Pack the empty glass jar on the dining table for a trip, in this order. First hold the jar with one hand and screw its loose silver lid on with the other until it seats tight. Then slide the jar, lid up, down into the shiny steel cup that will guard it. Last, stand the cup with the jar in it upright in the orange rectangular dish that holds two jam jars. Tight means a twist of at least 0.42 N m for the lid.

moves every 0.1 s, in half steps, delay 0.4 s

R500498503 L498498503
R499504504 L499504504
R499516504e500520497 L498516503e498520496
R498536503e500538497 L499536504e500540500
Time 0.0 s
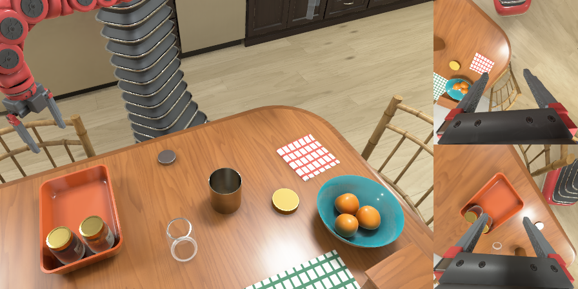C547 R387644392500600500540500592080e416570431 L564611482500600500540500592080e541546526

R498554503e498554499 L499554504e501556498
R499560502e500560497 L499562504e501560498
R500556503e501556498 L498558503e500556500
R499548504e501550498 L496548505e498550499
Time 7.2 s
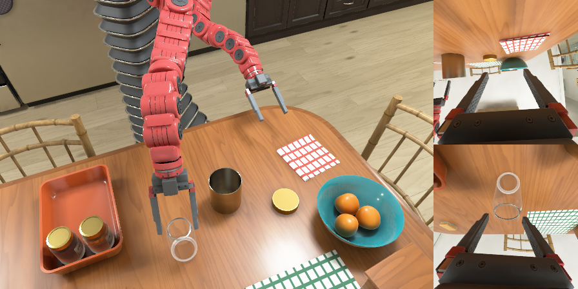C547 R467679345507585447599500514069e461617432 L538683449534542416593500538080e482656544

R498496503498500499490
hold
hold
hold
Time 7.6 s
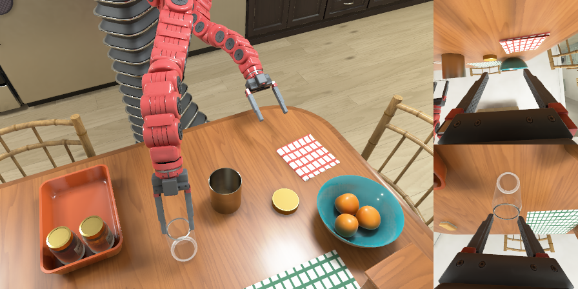C547 R467679345507585448599500514055e461617431 L538684449534542416593500538080e482656544

hold
hold
hold
hold
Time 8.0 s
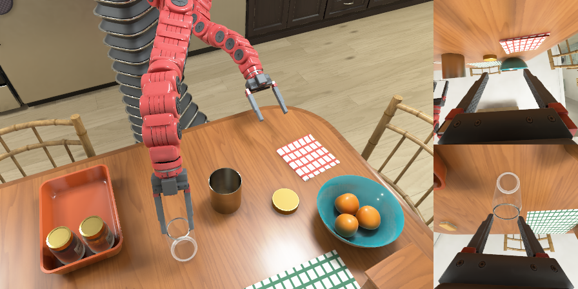C547 R467679345508585447599500514055e461618432 L538683449534542416593500538080e482656544

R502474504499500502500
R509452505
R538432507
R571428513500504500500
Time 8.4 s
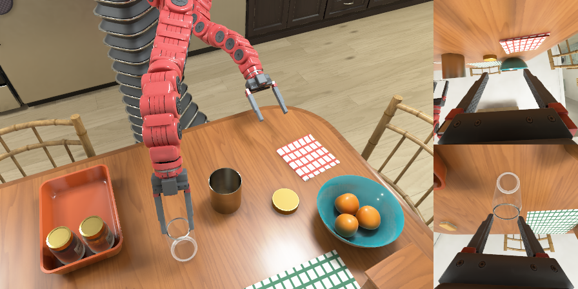C547 R467679345508585447599500514055e461617432 L539684449534542416593500538080e482656544

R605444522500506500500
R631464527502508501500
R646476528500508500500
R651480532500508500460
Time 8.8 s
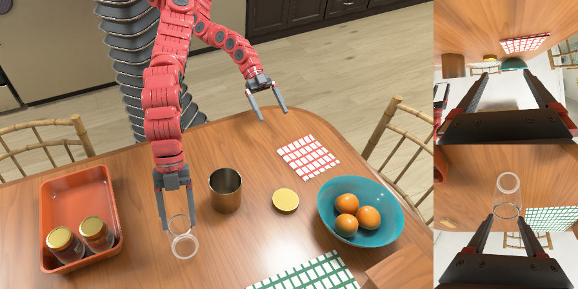C547 R470673345507584447599500514055e462616432 L538683449534542416593500538080e482656544

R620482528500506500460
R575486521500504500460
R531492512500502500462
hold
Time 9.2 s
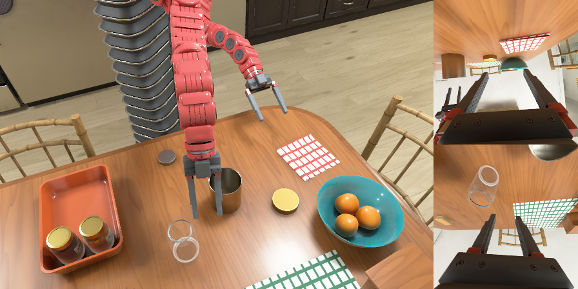C547 R489668349505585447599500510045e475611434 L539684449534542416593500538080e482656544

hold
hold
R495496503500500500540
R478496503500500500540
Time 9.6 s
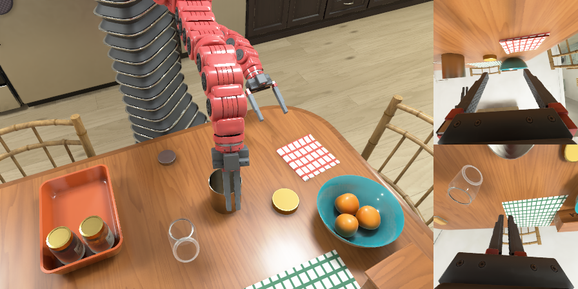C547 R501666351504585447600501508002e486608436 L539683449534542416593500538080e482656544

R453494504500498500540
R424494506500496500540
R400492508498494499540
R383494510500494500539
